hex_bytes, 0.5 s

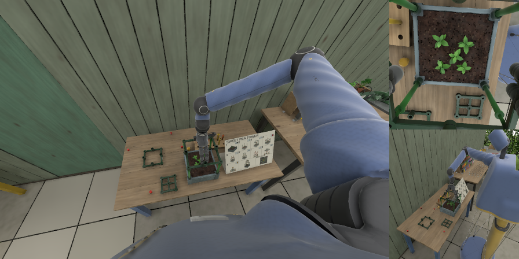R 43 746 462, 1 100 1, 19 1 -98, 144, tips 0 -81 178, 15 84 179, -15 86 178. Base. Camera 1035, 0 76 65, 100 0 0

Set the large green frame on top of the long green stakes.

7ED7F08748198028010008008008008008117F1800800800800800800
